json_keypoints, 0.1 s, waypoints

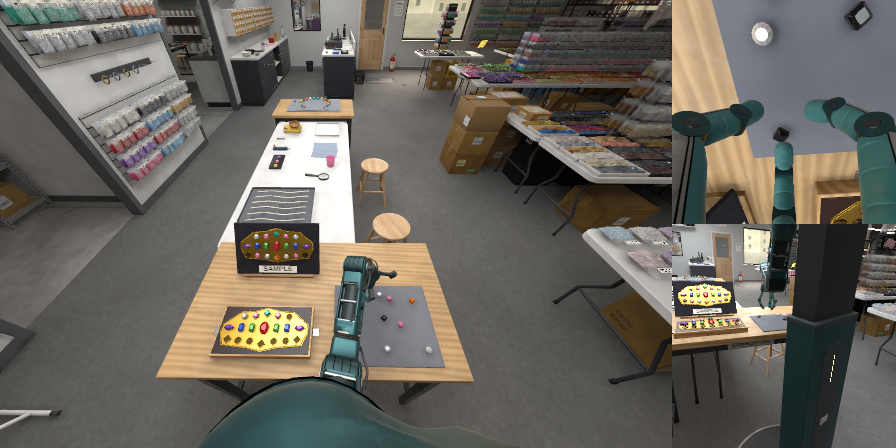R 466 -258 68, 0 0 -100, -57 82 1, 42, tips 0 -29 153, 25 15 153, -26 15 153. Base. Head -19 45. Camera 107 -27 833, 67 -23 -71, -33 -94 0
{"arm": {"points": [466.0, -258.5, 188.2, 483.4, -283.5, 68.0, 447.9, -232.4, 68.4], "thumb": [0.0, -29.2, 152.7], "index": [25.5, 14.7, 152.7], "middle": [-25.7, 14.8, 152.6]}, "base": [0.0, 0.0, 0.000], "head": [-0.339, 0.786]}

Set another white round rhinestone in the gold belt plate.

{"arm": {"points": [455.0, -323.7, 166.8, 472.8, -349.5, 46.9, 438.6, -297.4, 46.8], "thumb": [0.0, -29.3, 152.7], "index": [25.5, 14.9, 152.7], "middle": [-24.9, 14.6, 152.5]}}
